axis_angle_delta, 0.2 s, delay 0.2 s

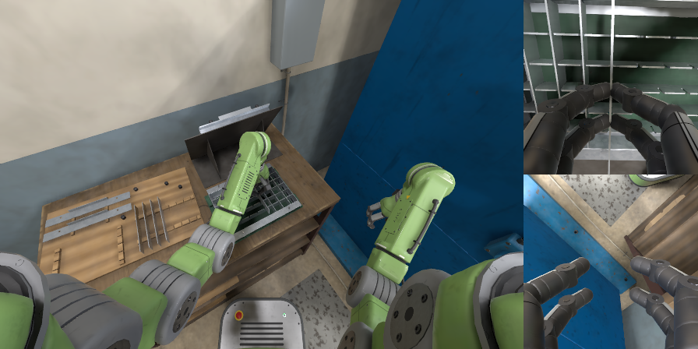R 384 -410 107, 0 0 -100, 22 97 0, 40, tips 18 -28 146, 18 28 147, -18 28 147, -18 -28 147. L 531 27 85, 0 0 -100, -50 87 0, 0, tips 19 5 145, 18 -6 146, -18 -6 146, -18 5 145. Base. Head 0 53. Camera 98 8 769, 60 0 -80, 0 -100 0

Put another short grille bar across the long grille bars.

right gripper: 4.0; thumb: 0.0 0.0 0.0; index: 0.0 0.0 0.0; middle: 0.0 0.0 0.0; ring: 0.0 0.0 0.0
left position: -0.1 0.0 -0.6; rotation: -0.87 0.49 0.00 2.5; thumb: 0.0 -2.7 -1.9; index: 0.0 4.0 -3.1; middle: 0.0 4.0 -3.1; ring: 0.0 -3.8 -3.0
base: 0.0 0.0 0.0
